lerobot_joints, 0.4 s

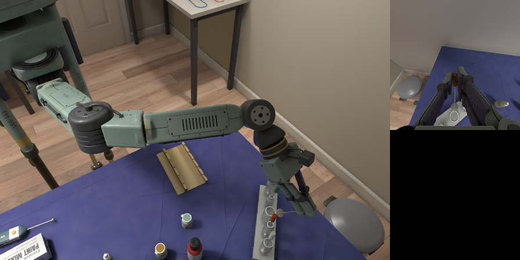R joints 12 105 -94 62 -117 67 62, 1016 199 208, 75 -7 -66, -8 -100 1, 10. Torso joints 584. Base. Camera 1027 -198 802, -45 50 -74, 74 68 0
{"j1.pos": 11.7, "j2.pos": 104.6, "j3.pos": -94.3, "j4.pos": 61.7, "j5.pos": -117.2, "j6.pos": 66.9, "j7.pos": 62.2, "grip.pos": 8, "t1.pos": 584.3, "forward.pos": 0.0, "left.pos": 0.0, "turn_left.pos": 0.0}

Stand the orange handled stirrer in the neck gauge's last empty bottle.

{"j1.pos": 11.7, "j2.pos": 104.1, "j3.pos": -94.6, "j4.pos": 61.8, "j5.pos": -117.7, "j6.pos": 66.5, "j7.pos": 62.9, "grip.pos": 0, "t1.pos": 584.4, "forward.pos": -0.1, "left.pos": 0.0, "turn_left.pos": 0.0}
